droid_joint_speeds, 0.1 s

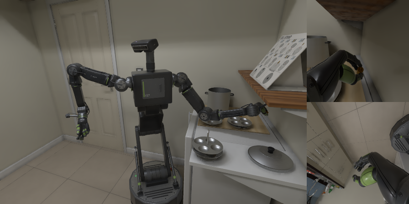R joints 13 116 -106 117 -100 -55 -1, 198 -523 933, 100 7 3, 2 2 -100, 17, tips 14 31 124, 24 63 125, 6 63 125, -10 41 66, -21 39 60. L joints 29 26 36 74 -70 -87 111, 313 749 986, 0 78 -63, 87 -31 -39, 15, tips 15 -31 124, 24 -61 126, 6 -60 125, -10 -43 56, -22 -42 51. Torso joints 449. Base. Camera 1141 -188 1450, -93 16 -34, 19 98 -4

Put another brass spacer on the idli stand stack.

[0.00, 0.00, 0.00, 0.00, 0.00, 0.00, 0.00, 0.82, 0.000, 0.000, 0.000, 0.000, 0.000, 0.000, 0.000, 0.000, 0.000, 0.000, 0.000, 0.000, 0.000, 0.000, 0.000, 0.09, -0.21, -0.19, 0.27, 0.39, 0.42, -0.27, 1.00, 0.000, 0.000, 0.000, 0.000, 0.000, 0.000, 0.000, 0.000, 0.000, 0.000, 0.000, 0.000, 0.000, 0.000, 0.000, 0.000, 0.000, 0.000, 0.00]
